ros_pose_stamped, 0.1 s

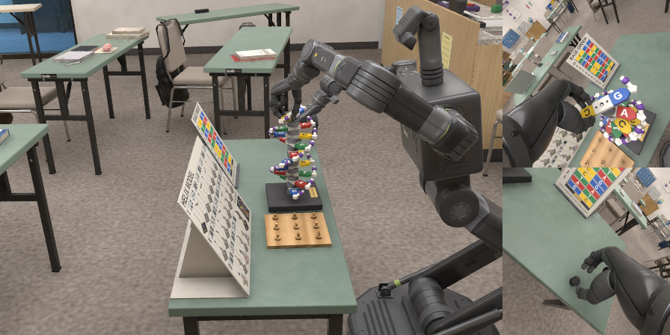R 387 -440 60, -1 0 -100, 98 21 -1, 38, tips 15 20 124, 24 73 125, 6 73 125, -10 40 66, -21 39 59. L 480 -3 302, -1 -3 -100, -87 50 0, 21, tips 15 -28 124, 24 -63 126, 6 -64 125, -10 -43 56, -22 -42 51. Base. Camera 553 1537 821, 2 -91 -41, -100 -1 -3
right_pose: {position: {x: 0.3866, y: -0.4400, z: 0.0602}, orientation: {x: -0.630, y: -0.776, z: 0.002, w: 0.003}}
right_gripper: {position: 0.0382}
right_thumb: {thumb_x: 0.0151, thumb_y: 0.0200, thumb_z: 0.1243}
right_index: {index_x: 0.0240, index_y: 0.0733, index_z: 0.1252}
right_middle: {middle_x: 0.0060, middle_y: 0.0732, middle_z: 0.1250}
right_ring: {ring_x: -0.0098, ring_y: 0.0400, ring_z: 0.0658}
right_little: {little_x: -0.0215, little_y: 0.0389, little_z: 0.0593}
left_pose: {position: {x: 0.4798, y: -0.0031, z: 0.3017}, orientation: {x: 0.501, y: -0.865, z: 0.010, w: 0.014}}
left_gripper: {position: 0.0206}
left_thumb: {thumb_x: 0.0152, thumb_y: -0.0279, thumb_z: 0.1243}
left_index: {index_x: 0.0242, index_y: -0.0629, index_z: 0.1257}
left_middle: {middle_x: 0.0061, middle_y: -0.0642, middle_z: 0.1250}
left_ring: {ring_x: -0.0104, ring_y: -0.0433, ring_z: 0.0556}
left_little: {little_x: -0.0220, little_y: -0.0420, little_z: 0.0511}
base: {forward: 0.0000, left: 0.0000, turn_left: 0.000}

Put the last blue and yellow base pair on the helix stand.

right_pose: {position: {x: 0.3865, y: -0.4399, z: 0.0603}, orientation: {x: -0.630, y: -0.777, z: 0.002, w: 0.003}}
right_gripper: {position: 0.0380}
right_thumb: {thumb_x: 0.0153, thumb_y: 0.0198, thumb_z: 0.1242}
right_index: {index_x: 0.0240, index_y: 0.0734, index_z: 0.1252}
right_middle: {middle_x: 0.0060, middle_y: 0.0732, middle_z: 0.1249}
right_ring: {ring_x: -0.0098, ring_y: 0.0399, ring_z: 0.0658}
right_little: {little_x: -0.0206, little_y: 0.0389, little_z: 0.0588}
left_pose: {position: {x: 0.4795, y: -0.0029, z: 0.2998}, orientation: {x: 0.501, y: -0.865, z: 0.010, w: 0.014}}
left_gripper: {position: 0.0059}
left_thumb: {thumb_x: 0.0186, thumb_y: -0.0500, thumb_z: 0.1172}
left_index: {index_x: 0.0224, index_y: -0.0501, index_z: 0.1215}
left_middle: {middle_x: 0.0053, middle_y: -0.0554, middle_z: 0.1211}
left_ring: {ring_x: -0.0106, ring_y: -0.0436, ring_z: 0.0553}
left_little: {little_x: -0.0213, little_y: -0.0412, little_z: 0.0508}
base: {forward: 0.0002, left: -0.0001, turn_left: 0.000}
